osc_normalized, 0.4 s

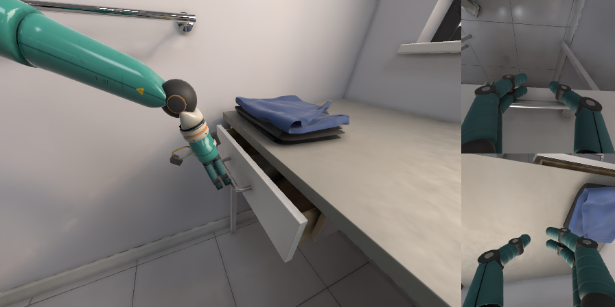R 432 -193 1015, 23 -2 -97, 71 69 15, 24, tips 0 -21 145, 12 20 146, -12 20 146. L 512 138 692, 19 -26 -95, 81 59 0, 34, tips 0 26 146, 12 -25 147, -12 -25 147. Base. Head 14 32. Camera 189 22 981, 83 21 -52, 25 -97 0

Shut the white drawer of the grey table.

[0.000, 0.000, 0.000, 0.000, 0.000, 0.000, 0.61, 0.000, 0.000, 0.000, 0.000, 0.000, 0.000, 0.000, 0.000, 0.000, 0.033, -0.047, 0.010, -0.017, -0.031, -0.003, 0.47, 0.000, 0.000, 0.000, 0.000, 0.000, 0.000, 0.000, 0.000, 0.000, 0.000, 0.000, 0.000, 0.000, 0.000]
